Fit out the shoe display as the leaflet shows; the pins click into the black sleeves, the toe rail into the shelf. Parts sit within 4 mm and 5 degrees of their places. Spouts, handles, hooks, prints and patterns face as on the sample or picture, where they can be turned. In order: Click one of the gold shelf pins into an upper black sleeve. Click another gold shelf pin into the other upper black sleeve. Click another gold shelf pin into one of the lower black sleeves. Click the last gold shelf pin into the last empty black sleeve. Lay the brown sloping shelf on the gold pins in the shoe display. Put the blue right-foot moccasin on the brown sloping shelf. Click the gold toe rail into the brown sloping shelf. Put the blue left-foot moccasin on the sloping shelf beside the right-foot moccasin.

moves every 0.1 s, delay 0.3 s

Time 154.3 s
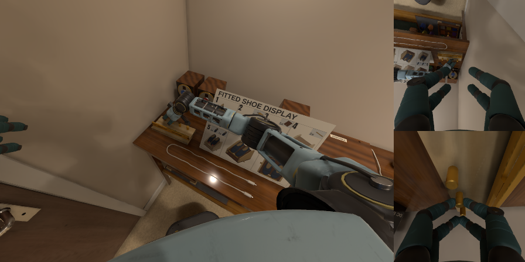C553 R463636378453582533442500418008t519488630i519512630m481506628r481494628e552587315 L416547287519582554406500534032t519524631i519476631m481476631r481524631e375556213

R504476499499500501500t500515493m500483491r500517491 L506524519503499497500
R508467498498499504500t500515493i500476487 L508537530505498495500
R517459493496498508500 L513544542507497493500
R528453485492497512500t500518491i500471483m500479487r500521487 L520545553508496492500
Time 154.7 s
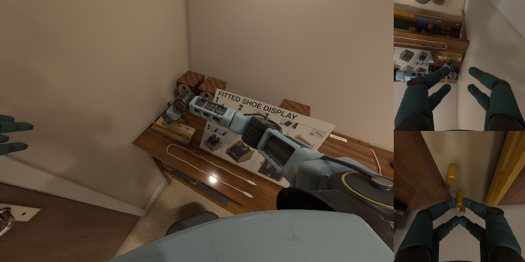C553 R464633378453582533442500418007t519489630i519512630m481505628r481495628e553586316 L417550290520581555406501533032t519524631i519476631m481476631r481524631e375559215

R535449476487498516500t500522488i500466478m500474482r500526482 L528540560509496491500e505521523
R536448469482501518500t500525486i500463474m500471478r500529478 L534532564510496491500e509525541
R532449463477506516500t500527483i500459468m500467473r500533473e542495493 L538525567509497492500e516532557
R527450460471512512500t500530480i500456463m500464468r500536468e533491495 L540520569507497494500
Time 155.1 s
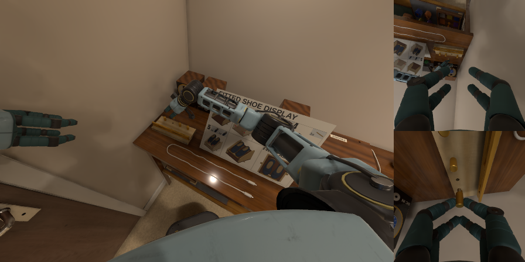C553 R471618373443578526445487418007t519489630i519512630m481505628r481495628e565584316 L422566307525574562405507530032t519524631i519476631m481476631r481524631e377570220

R522448457468518506500t500531479i500455460m500463466r500537466 L541520569504499497500
R519446454467524500500 L541523568501500500500
R516444453470526495500t500530480 L539528567498501503500
R514443455475525492500 L536535565496502506500
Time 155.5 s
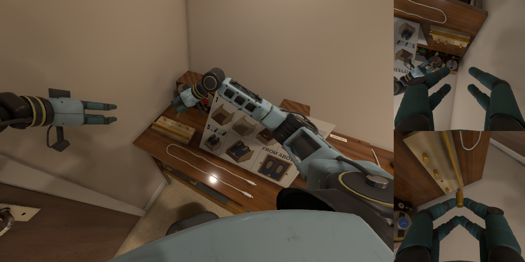C553 R480600360433573511439455434006t519490629i519512630m481505628r481495628e578582313 L435574331529567568405513528032t519524631i519476631m481476631r481524631e383580241

R512449461481520492500 L531542562495503508500
R511458470487515494500 L526550558494503509500
R508472480492509496500 L520556554494503509500
R505484489 L516562550494503508500
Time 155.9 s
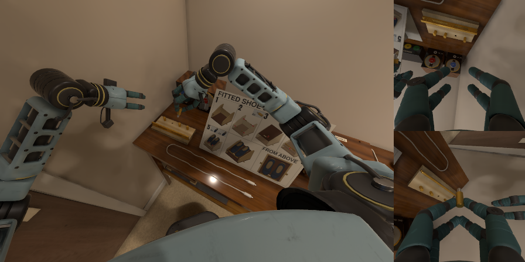C553 R485581345441580507422445471006t519490629i519512630m481505628r481495628e579575316 L447586354528572564405510530032t519524631i519476631m481476631r481524631e397583262

L512564544495503507500
L508564538496502506500
L505557529497501505500
L503546519498501504500
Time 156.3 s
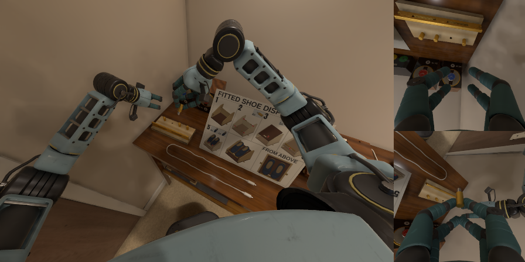C553 R488574340444583506418446481006t519490629i519512630m481505628r481495628e579571317 L453606373523579557406504534032t519524631i519476631m481476631r481524631e410583274

L501530510
L500515503
L499505500
hold
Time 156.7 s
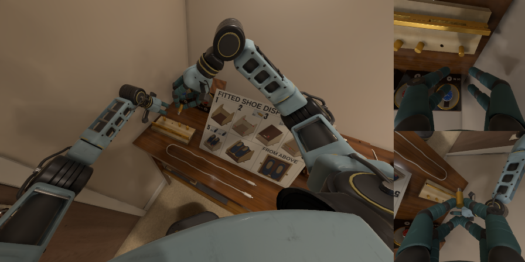C554 R488574340444583506418446481006t519490629i519512630m481505628r481495628e579571317 L455624381521582553406501535032t519524631i519476631m481476631r481524631e420583278

hold
R500500499
hold
hold
hold
